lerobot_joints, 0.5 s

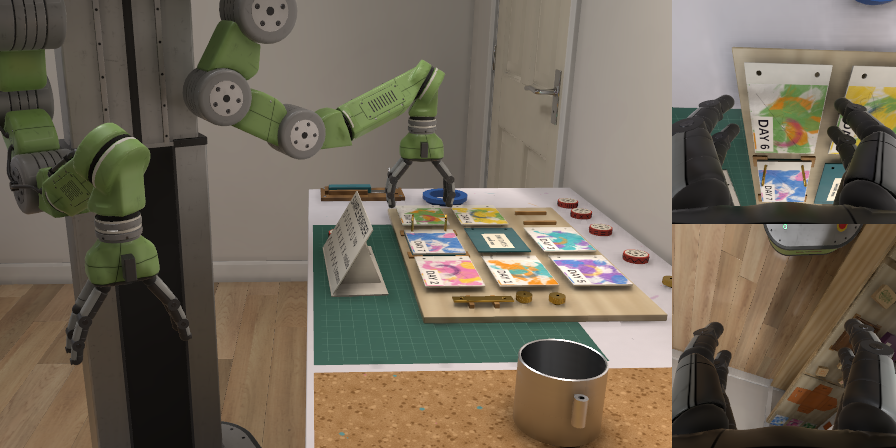R joints -10 -32 66 79 119 150 39, 404 -140 30, 0 0 -100, 0 100 0, 126, tips 18 -74 147, 18 74 147, -18 74 147, -18 -74 147. L joints 90 -30 81 61 124 144 -83, 81 565 54, 0 0 -100, 44 90 0, 108, tips 18 62 147, 18 -62 147, -18 -62 147, -18 62 146. Torso joints 669. Base. Camera 1339 -315 490, -84 45 -31, 47 88 0
{"right_j1.pos": -10.0, "right_j2.pos": -32.3, "right_j3.pos": 66.4, "right_j4.pos": 79.4, "right_j5.pos": 118.6, "right_j6.pos": 149.5, "right_j7.pos": 38.6, "right_grip.pos": 100, "right_thumb_x.pos": 18.4, "right_thumb_y.pos": -73.8, "right_thumb_z.pos": 146.7, "right_index_x.pos": 18.4, "right_index_y.pos": 73.7, "right_index_z.pos": 146.7, "right_middle_x.pos": -18.4, "right_middle_y.pos": 73.7, "right_middle_z.pos": 146.7, "right_ring_x.pos": -18.4, "right_ring_y.pos": -73.7, "right_ring_z.pos": 146.7, "left_j1.pos": 90.2, "left_j2.pos": -30.1, "left_j3.pos": 80.5, "left_j4.pos": 60.5, "left_j5.pos": 123.6, "left_j6.pos": 143.6, "left_j7.pos": -83.0, "left_grip.pos": 86, "left_thumb_x.pos": 18.4, "left_thumb_y.pos": 62.3, "left_thumb_z.pos": 146.8, "left_index_x.pos": 18.4, "left_index_y.pos": -62.2, "left_index_z.pos": 146.8, "left_middle_x.pos": -18.4, "left_middle_y.pos": -61.9, "left_middle_z.pos": 146.7, "left_ring_x.pos": -18.4, "left_ring_y.pos": 61.8, "left_ring_z.pos": 146.5, "t1.pos": 668.7, "forward.pos": 0.0, "left.pos": 0.0, "turn_left.pos": 0.0}

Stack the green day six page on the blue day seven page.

{"right_j1.pos": -10.0, "right_j2.pos": -32.3, "right_j3.pos": 66.3, "right_j4.pos": 79.4, "right_j5.pos": 118.6, "right_j6.pos": 149.5, "right_j7.pos": 38.6, "right_grip.pos": 100, "right_thumb_x.pos": 18.4, "right_thumb_y.pos": -73.8, "right_thumb_z.pos": 146.7, "right_index_x.pos": 18.4, "right_index_y.pos": 73.6, "right_index_z.pos": 146.7, "right_middle_x.pos": -18.4, "right_middle_y.pos": 73.6, "right_middle_z.pos": 146.7, "right_ring_x.pos": -18.4, "right_ring_y.pos": -73.6, "right_ring_z.pos": 146.7, "left_j1.pos": 90.1, "left_j2.pos": -27.8, "left_j3.pos": 74.2, "left_j4.pos": 62.0, "left_j5.pos": 127.3, "left_j6.pos": 138.7, "left_j7.pos": -79.2, "left_grip.pos": 86, "left_thumb_x.pos": 18.4, "left_thumb_y.pos": 61.9, "left_thumb_z.pos": 146.8, "left_index_x.pos": 18.4, "left_index_y.pos": -62.9, "left_index_z.pos": 146.8, "left_middle_x.pos": -18.4, "left_middle_y.pos": -61.9, "left_middle_z.pos": 146.9, "left_ring_x.pos": -18.4, "left_ring_y.pos": 62.3, "left_ring_z.pos": 146.4, "t1.pos": 668.7, "forward.pos": 0.0, "left.pos": -0.1, "turn_left.pos": 0.0}
